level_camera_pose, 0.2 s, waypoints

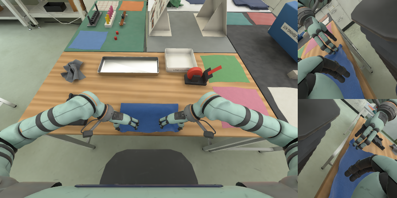R 95 483 143, -5 99 -12, -99 -3 15, 64, tips 12 1 104, 18 77 105, 4 78 105. L -95 483 140, 6 99 -12, -99 5 -9, 64, tips 13 -1 105, 18 -78 105, 3 -78 105. Base. Head 0 52. Camera 1349, 0 86 51, 100 0 0
R524621286495599488401497515064t500500500i500500500m500500500 L476621285506599488401505491064t500500500i500500500m500500500 B500500500 E500500

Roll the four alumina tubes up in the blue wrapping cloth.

R523620291483599500407484534063t500501500m500499500 L477620291518598499406517471064 B501501500
